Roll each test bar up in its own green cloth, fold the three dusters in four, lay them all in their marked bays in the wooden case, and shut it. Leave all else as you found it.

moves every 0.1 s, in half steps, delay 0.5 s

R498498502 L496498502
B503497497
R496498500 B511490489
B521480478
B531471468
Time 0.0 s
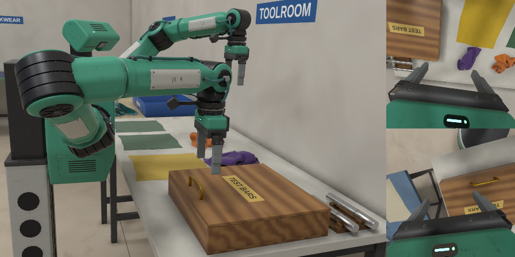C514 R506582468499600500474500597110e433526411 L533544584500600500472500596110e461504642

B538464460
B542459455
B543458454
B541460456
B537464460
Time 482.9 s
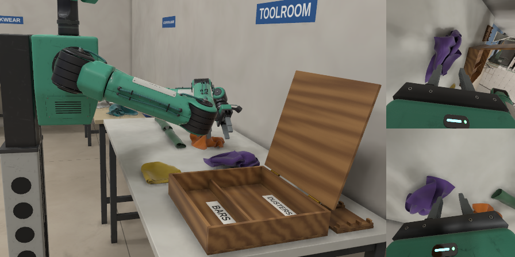C514 R509609633508599512418500558041e500564534 L538611646518567428517426435043e438577710

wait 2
R502514500498502502500 L497504494496500498497
R508530501496504504500 L499510490494500499495
R512544501494504505500e495510516 L499516488490500497500e501512488
R514552501492506505500 L501518488488500497497
R514556503492506505500 L501522486488500497500
R514558503492506505500 L501520484488500495497
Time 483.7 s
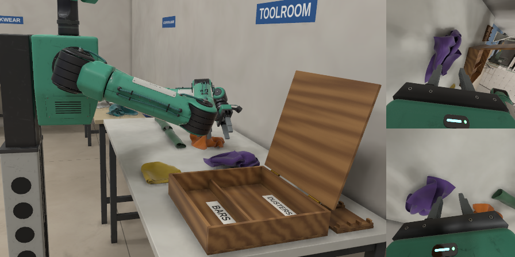C514 R509609633508599512418500558041e500565534 L538611645518567428517426435043e438577710

R516556501494506505500 L501518486488500495500
R514550501494504505500 L501518486488500497500
R512542501494504505500 L501514488490498497500
R508530501 L499510490492498499500
R502514500498502500500 L497504494496500498500
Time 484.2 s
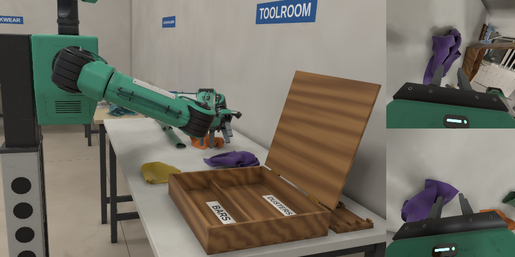C514 R513622633504600506421500561041e498568538 L538615642520559422515420443035e437581707

L498500496500500500497
L498498498500500500500
R500498498
hold
hold
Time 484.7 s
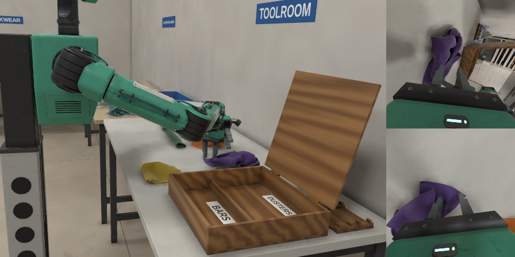C514 R517634634500600500424500565041e496573543 L539620639522550416513414451032e435587703

hold
R498502498
R498506498
R498510498
R498508498
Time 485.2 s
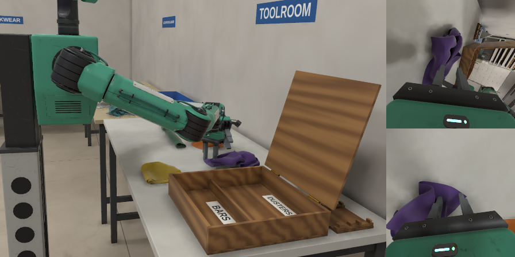C514 R517635634500600500424500565041e495573544 L539620639522550416513413452029e435587703

hold
R498506498
hold
hold
R498506498500500500496 L501504490
R498506498500500500490 L502510482
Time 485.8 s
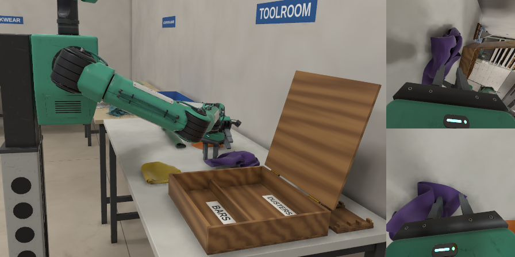C514 R517636634500600500424500565041e495573544 L539620639522550416513413452029e435587703

L504516474
R500506496500500498497 L505518471
L507518471
R499506494500500500494 L507518471
R501506494 L504514476
R501506494498500500495 L502510480
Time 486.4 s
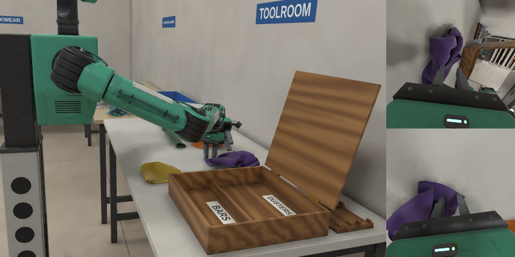C514 R517636634499600500424499565031e495574544 L539622637522550416513413452029e436587702

R501506494 L501504490
R501506494500500498495
R503506494
R503506494500500500496
R503506492
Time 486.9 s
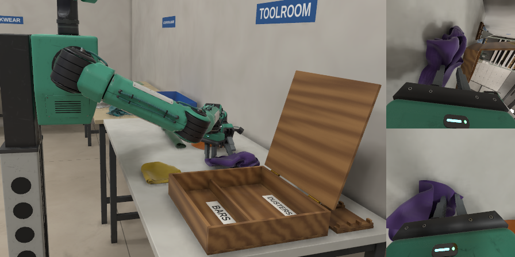C514 R517636634499600501424499565018e495574543 L541627630522550416513413452029e438590696

R501506492498500500497
R501506494
R502506496500500500504
R501506494500500500495
hold
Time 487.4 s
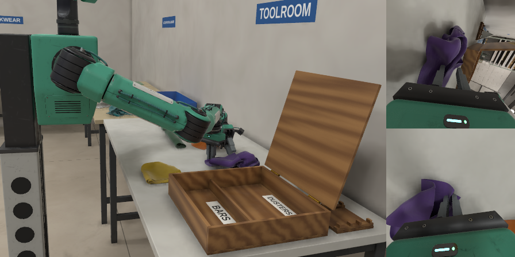C514 R518636634500600501424499565009e495574543 L541627629522550416513413452029e439590695

hold
hold
hold
hold
R500504496503500490500
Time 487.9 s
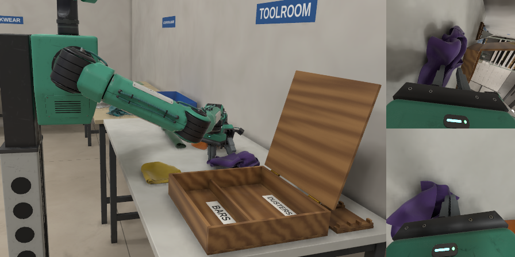C514 R518636633499600500424499565002e495573543 L541627629522550416513413452029e439590695

R500502496508500479500e504500476
R500500496511500471500
R500500496513500469500
R498498498514500473500 L499498494
R498498498512500477500 L499498488
L497500486
R500500498 L497500488
L497500492
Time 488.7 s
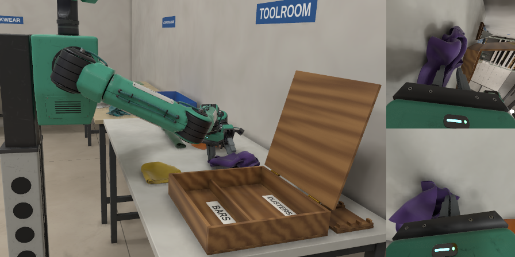C514 R519636633512599505424506565002e496573538 L541627629522550416513413452029e439590695

R500502498500500498500
hold
L498498500500500500491
hold
hold
